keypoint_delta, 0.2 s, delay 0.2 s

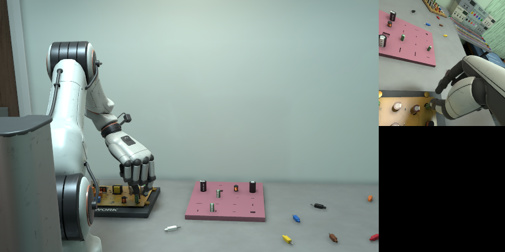R -171 515 1343, 1 100 1, 81 0 -59, 2, tips 30 47 177, 30 84 178, 8 57 91, -14 53 83, -30 54 77. Base. Camera 593, -1 23 97, 100 3 0

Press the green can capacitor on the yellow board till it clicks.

R499514500503500496496500502t499500500i500500500m500500500r499500500l501500500 B500500500
